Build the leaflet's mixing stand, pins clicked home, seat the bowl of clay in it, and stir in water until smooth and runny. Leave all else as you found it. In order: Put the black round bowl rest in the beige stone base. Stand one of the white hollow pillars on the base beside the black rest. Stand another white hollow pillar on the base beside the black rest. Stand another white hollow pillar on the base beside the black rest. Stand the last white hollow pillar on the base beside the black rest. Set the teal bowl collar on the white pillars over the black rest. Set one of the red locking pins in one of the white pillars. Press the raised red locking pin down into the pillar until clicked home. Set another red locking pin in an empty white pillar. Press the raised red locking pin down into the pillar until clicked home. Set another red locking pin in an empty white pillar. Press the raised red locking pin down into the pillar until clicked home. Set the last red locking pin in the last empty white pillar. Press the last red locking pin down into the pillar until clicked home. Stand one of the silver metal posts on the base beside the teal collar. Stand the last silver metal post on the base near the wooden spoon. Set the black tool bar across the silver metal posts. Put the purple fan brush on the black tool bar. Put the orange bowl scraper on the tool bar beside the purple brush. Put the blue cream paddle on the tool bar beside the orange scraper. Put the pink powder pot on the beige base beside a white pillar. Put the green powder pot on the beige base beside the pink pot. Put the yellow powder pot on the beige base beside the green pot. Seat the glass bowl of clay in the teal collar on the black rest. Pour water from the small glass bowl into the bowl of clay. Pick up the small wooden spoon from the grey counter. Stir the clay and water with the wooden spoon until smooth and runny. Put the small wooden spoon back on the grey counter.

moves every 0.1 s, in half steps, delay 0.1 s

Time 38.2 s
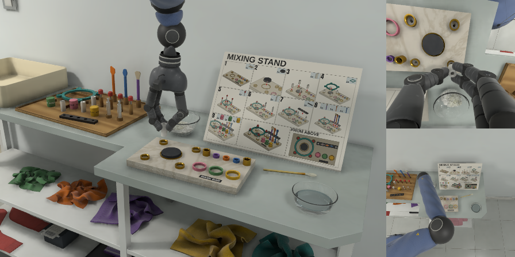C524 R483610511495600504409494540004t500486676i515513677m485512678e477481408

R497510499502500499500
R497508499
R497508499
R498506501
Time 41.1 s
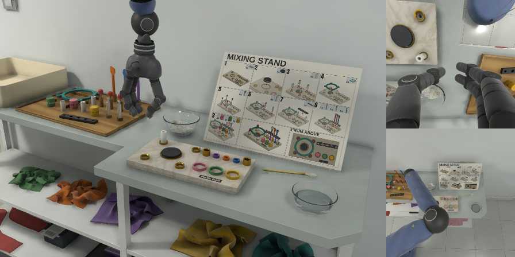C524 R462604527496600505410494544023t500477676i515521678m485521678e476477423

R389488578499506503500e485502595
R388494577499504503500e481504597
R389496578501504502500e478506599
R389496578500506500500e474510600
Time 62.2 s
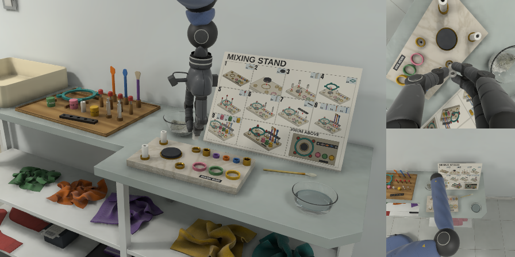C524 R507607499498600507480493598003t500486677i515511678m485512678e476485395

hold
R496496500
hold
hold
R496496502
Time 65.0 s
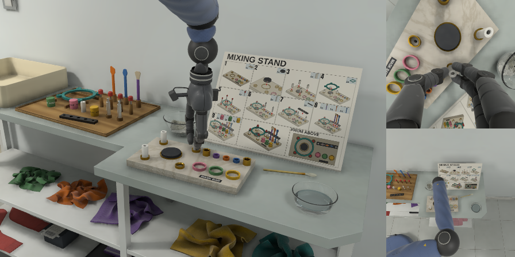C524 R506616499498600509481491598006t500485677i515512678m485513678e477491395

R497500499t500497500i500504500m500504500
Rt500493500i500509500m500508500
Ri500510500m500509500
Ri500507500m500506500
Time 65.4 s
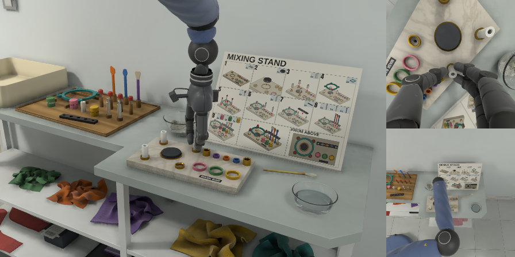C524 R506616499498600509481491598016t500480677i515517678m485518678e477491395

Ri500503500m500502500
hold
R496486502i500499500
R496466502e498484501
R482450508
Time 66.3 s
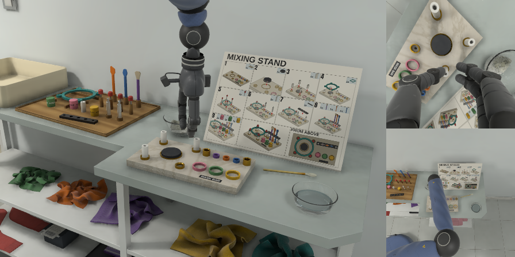C524 R498606503499600509482491598023t500477677i515521678m485522678e476486395

R380484560498508501500e504496551
R381484562500508500500e503498558
R382484564501508502500e502496565
R384488568499508503500e501496577
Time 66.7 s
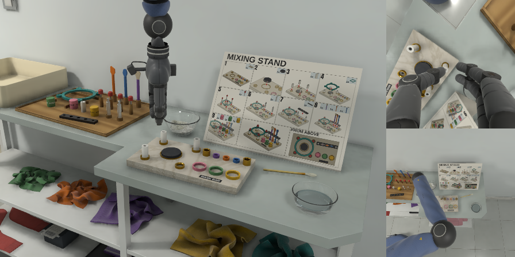C524 R472602517500600508489492599023t500477677i515521678m485522678e477483409

R385490571499506503500e498500589
R388494577500506500500e495504597
R394496580500508500500e490502602
R397498586500508500500e485502609
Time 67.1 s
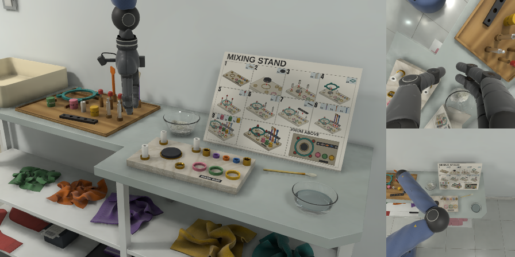C524 R448601532500600508494492600023t500477677i515521678m485522678e476482430

R398502589501506502500e480510613
R402504592501506502500e476512613
R407506594500508500500e467512619
R409508598500508500500e461516620
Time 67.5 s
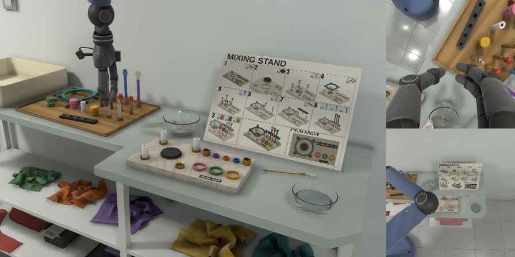C524 R428602551500600507499493600023t500477677i515521678m485522678e470483456

R407508599500506500500e455520620
R412508594500506500500e454520610
R419508586502506499500e454520596
R438512566502506499500e463520572
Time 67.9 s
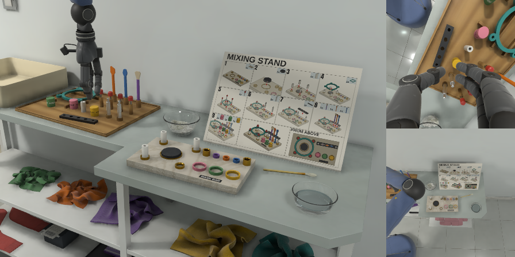C524 R410605571500600506505494600023t500477677i515521678m485522678e460486480

R460518541e478522543
R480516518e490514520
Re498510505
hold
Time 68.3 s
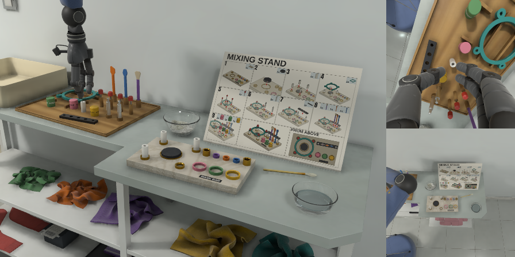C524 R403608579501600506507494600023t500477677i515521678m485522678e457488487

hold
R496498502
R495504503
R487516501
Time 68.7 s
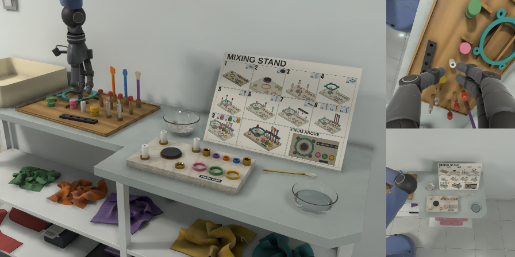C524 R403608579501600507506493600023t500477677i515521678m485522678e457488487

R486528502
R490534502
R496536502
R498534501
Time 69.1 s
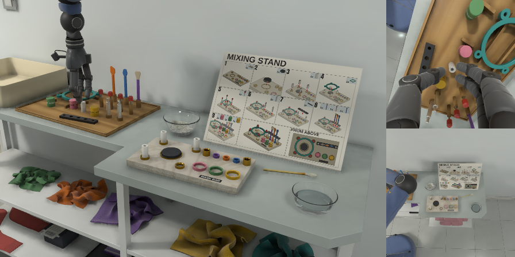C524 R401614580501600507507493600023t500477677i515521678m485522678e456494489

R498524501
R497510499
hold
hold
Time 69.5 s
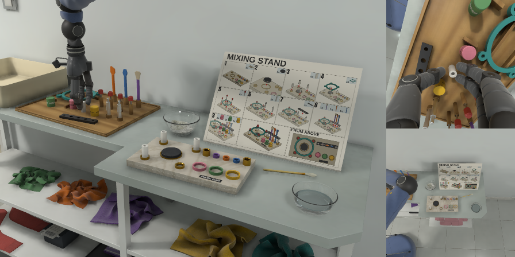C524 R401619580500600507506493600023t500477677i515521678m485522678e456496489

R498498501
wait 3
R498498501
hold
hold
R497498499
Rt500505500i500496500m500495500e500498500
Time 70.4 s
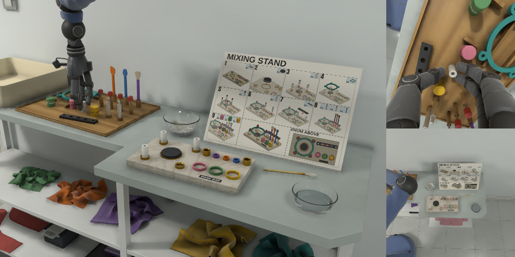C524 R402619580501600507506493600023t500477677i515521678m485522678e456496489

Rt500506500i500495500m500494500
Rt500506500i500495500
Rt500506500i500495500m500494500
Rt500506500i500495500m500494500
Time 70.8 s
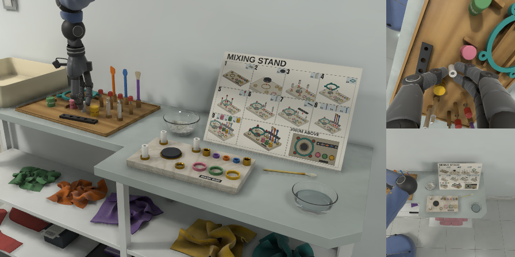C524 R402619580501600507507493600012t500483677i515517678m485517678e456496489

Rt500506500i500495500m500494500
Rt500500499i500494500m500499500
Ri500494499m500500499
Rt500500499i500493499
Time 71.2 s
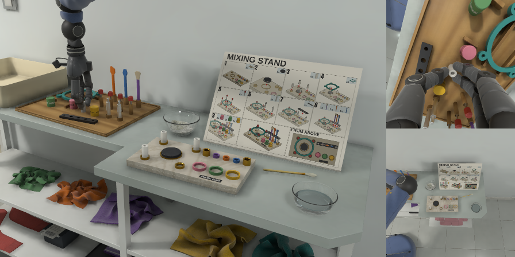C524 R402619580501600507507493600007t500484677i515512679m485514679e456496489

Rt500507498i500498498m500495498
Rt500512497i500496498m500492498
Rt500515494i500493496m500489496
R497496499t500512495m500491497
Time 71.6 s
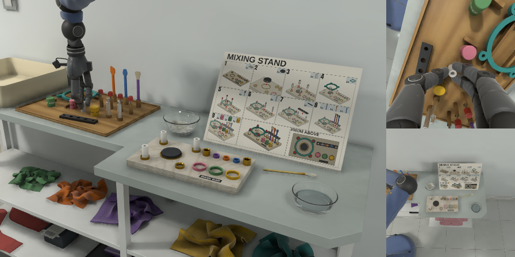C524 R402619580501600507507493600004t500487677i515512678m485513678e456496489

R498480501t500509496i500492497m500492497
R501460497
R514444482
R530442460i500493497e525460451
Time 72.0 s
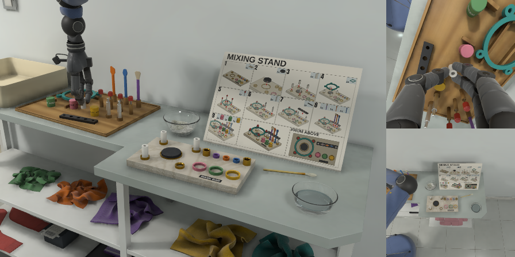C524 R403613579501600507507493600003t500487677i515512678m485513678e457492486

R555454434i500492497m500491497e540468424
R573472415t500510496i500491497m500490497e549480402
R584482406t500512495i500490496m500489496e554488384
R583484404e549492382
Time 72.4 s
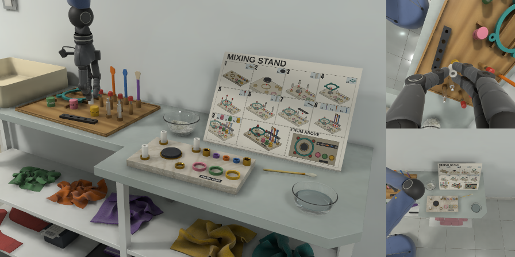C524 R417606562501600508506492600003t500487677i515512678m485513679e467486467

R582482406t500511495i500491496m500490496e543490380
R582482406t500510496i500492497m500491497e534490385
R581486405t500509497i500493498m500492497e530490380
R581488405498500501500e526498380
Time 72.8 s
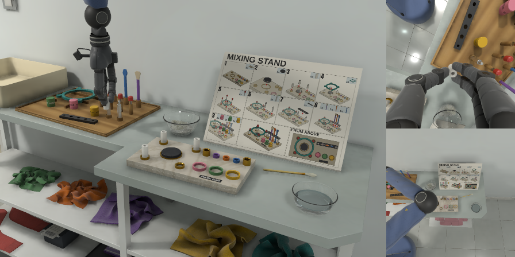C524 R433603545501600508506492599003t500487677i515512678m485513679e473484448

R583490404i500493497e520500378
R583492404t500509496e515504380
R583496404e508506386
R583498404e504508386
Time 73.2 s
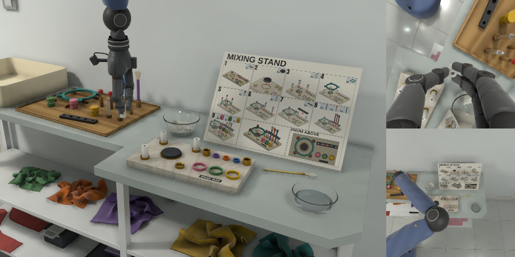C524 R453602522500600508506492600003t500487677i515512678m485513679e477483416

R583500404e498508388
R583502404e495510390
R581504405e491514396
R581506405e488518399
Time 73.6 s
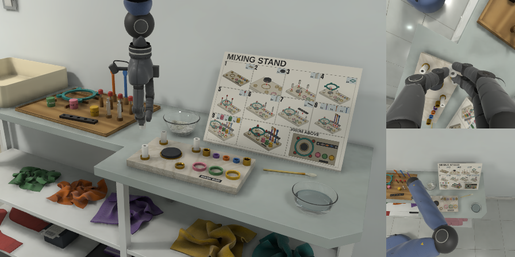C524 R468602505500600508507492599003t500487677i515512678m485513679e477484398

R583506404e485514406
R582506406e483512411
R575506414e483514426
R566508423
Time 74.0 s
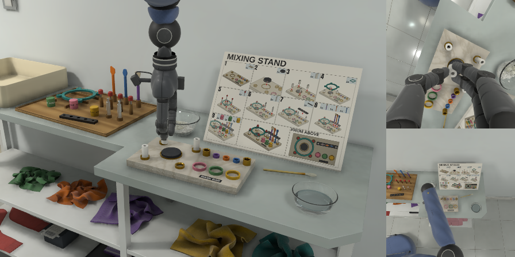C524 R488605483500600508507492599003t500487677i515512678m485513679e472487374

R543510447t500510496
R523514469t500509496
R508508489
R501500497
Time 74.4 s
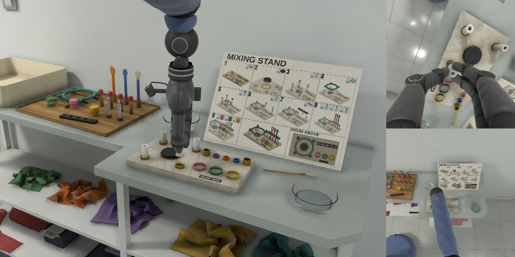C524 R495608475500600507507493600003t500487677i515512678m485513679e471490368

hold
hold
hold
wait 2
R496496502
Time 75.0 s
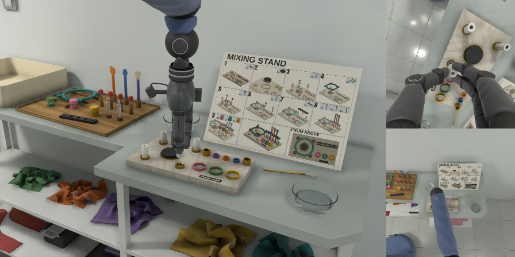C524 R495607475500600507507493600003t500487677i515512678m485513679e471490368

hold
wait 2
R498510501499500498500
R500524500500500496500
R500526500500500496500
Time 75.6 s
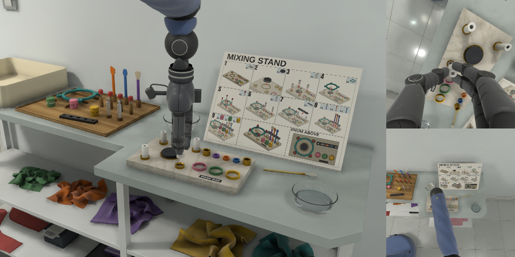C524 R495610475502600507506493600003t500487677i515512678m485513679e471491369

R497516499
R496508500
R496506500
R497506499
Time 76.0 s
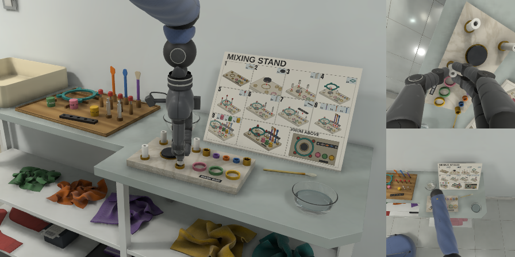C524 R495613475503600507506493600003t500487677i515512678m485513679e471492369

R498508501
R498508501e502502504
R496508502e502502504
R496504500e500500500
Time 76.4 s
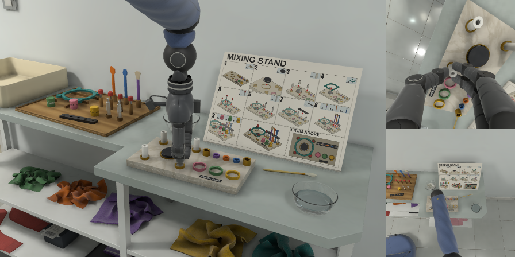C524 R495615475503600507506493600003t500487677i515512678m485513679e471493369

Re500504500
Rt500510496m500491497
Rt500511495i500492497m500490496
Rt500509497i500494498m500492497
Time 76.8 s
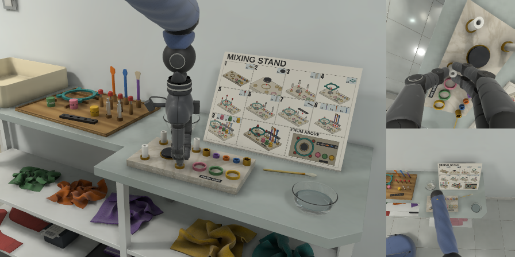C524 R495616475503600507506493600003t500487677i515512678m485512678e472492369

Rt500503499i500498499m500498499
Rt500499500i500501500m500501500
Rt500498500i500502500m500503500
Rt500497500i500503500m500503500
Rt500496500i500505500m500505500
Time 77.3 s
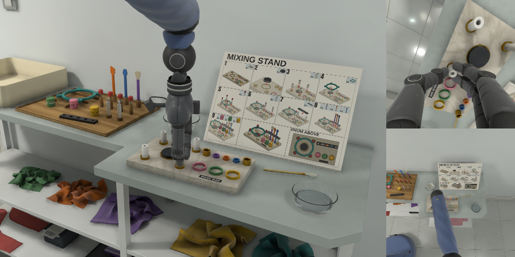C524 R495616475503600507506493600007t500485677i515513678m485514678e472493369

Rt500494500i500507500m500506500
hold
Rt500498500i500503500m500502500
R498496501
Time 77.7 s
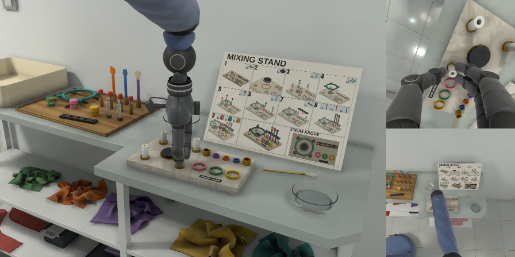C524 R495616475503600507506493600018t500479677i515519678m485520678e472493369

R498494501i500499500
R498484501
R497474499
R496470500
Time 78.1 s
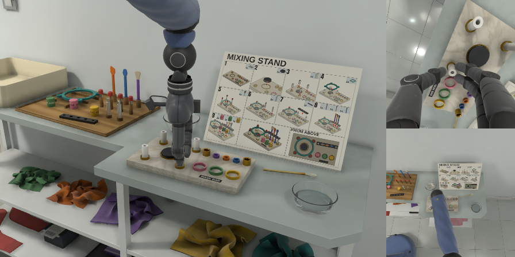C524 R495614475503600507506493600019t500479677i515520678m485520679e471492369

R496472500
R498482501
hold
hold
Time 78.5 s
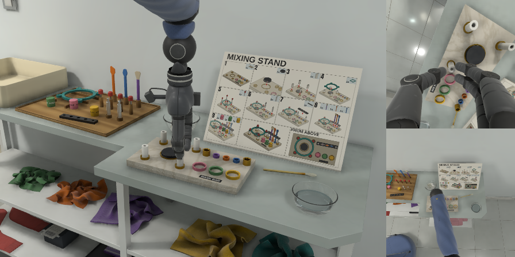C524 R495610475503600507506493600018t500479677i515519678m485520679e471491368

hold
R491480509500498500500t500497499i500504500m500503499
R480466523499496498500t500488499i500512500m500511499
R458466553499488498500t500480500i500520500m500519500e511480541
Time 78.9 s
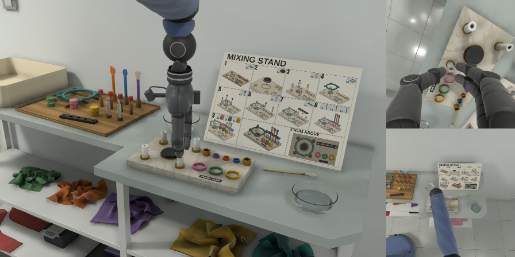C524 R495608476503600507506493600021t500478677i515521678m485521678e471491368

R438476580498482501500t500475500i500525500m500525500e518480571
R425482599498478501500t500473500i500527500m500528500e521482592
R418482604498476501500t500473500i500528500m500528500e519484602
R417480605498476501500t500473500i500528500m500528500e515482608
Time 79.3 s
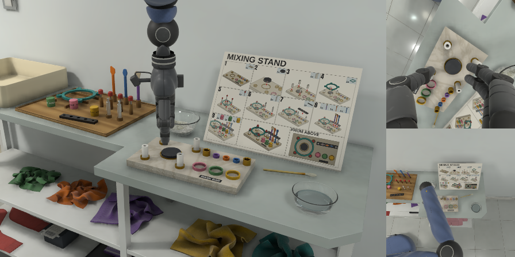C524 R482604493502600506492494600079t500448677i515549678m485549678e474486382

R418480604498476501500t500476500i500528500m500528500e511484609
R418480604500476500500t500481500i500521499m500521499e506484612
R417482605500476500500t500486499e501488616
R417484605498476501500e498492618
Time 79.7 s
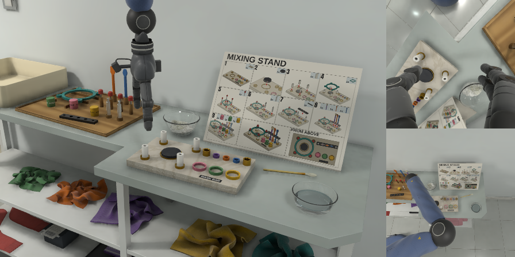C524 R463600517501600505473496596142t500418677i515582678m485582678e477480412

R418486607498476501500m500502500e492494621
R418486607501476502500t500499500e486492617
R417490605501476502500e480492618
R417492605500476500500t500501500e474494620
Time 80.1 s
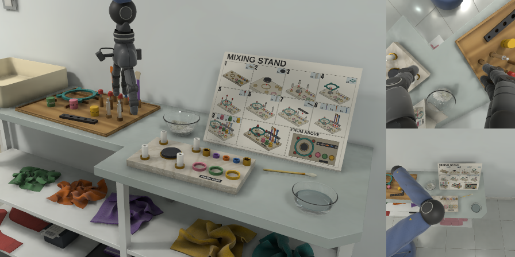C524 R447598539500600504457496590147t500414676i515583678m485584678e474478438

R418494607500476500500e469500623
R416496608500476500500e464502621
R418498607500476500500e456502622
R417500605499476498500
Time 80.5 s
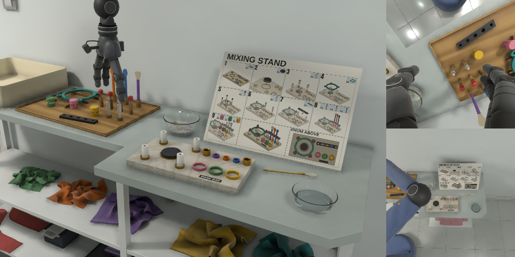C524 R430598562499600502442498581146t500415676i515583678m485584678e466477464

R416500608500476500500
R415504606500476500500e441510614
R418506604500476500500e433510613
R417508605499474498500e427508609
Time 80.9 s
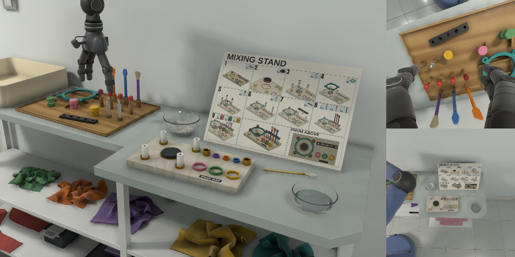C524 R413599584499600501429499570146t500415676i515583678m485584678e453477489

R418508607501474497500e420512608
R416508608502476499500e414510604
R418508604500478500500
R425514595500478500500
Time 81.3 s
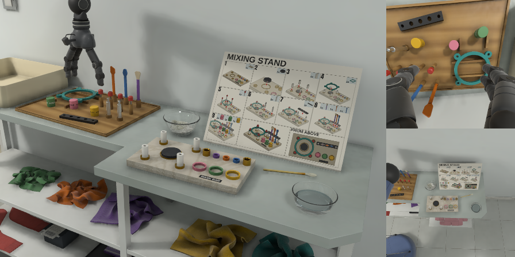C524 R396601606499600500417500556146t500415676i515583678m485584678e435479511

R436522581501480497500
R459530550502488499500
R481532520502496499500
R498522501
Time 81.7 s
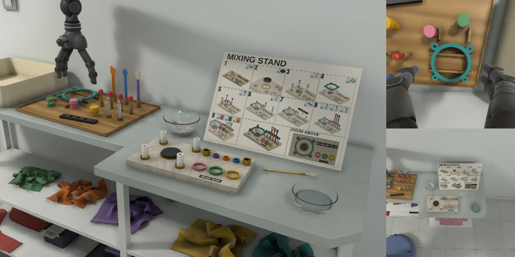C524 R387606618500600499412500548146t500415676i515583678m485584678e424483522

R501506497
hold
hold
hold
